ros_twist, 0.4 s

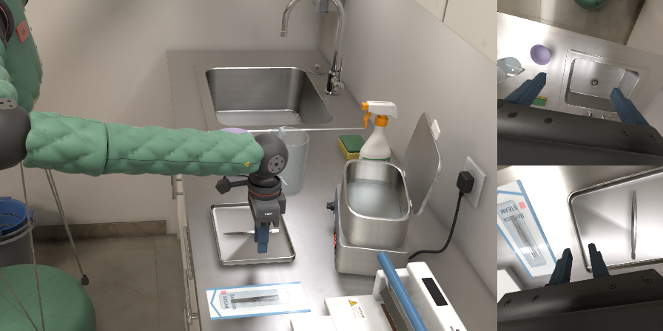R 703 -669 967, 0 -5 -100, 0 100 -5, 29. L 642 11 1348, 0 0 -100, 0 100 0, 110. Camera 465 -1725 1797, 16 84 -51, 99 -15 5

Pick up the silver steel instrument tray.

right_twist: {linear: {x: -0.002, y: -0.005, z: -0.084}, angular: {x: 0.09, y: 0.01, z: 0.02}}
right_gripper: {position: 0.029}
left_twist: {linear: {x: 0.001, y: 0.000, z: -0.001}, angular: {x: 0.00, y: 0.00, z: 0.00}}
left_gripper: {position: 0.110}
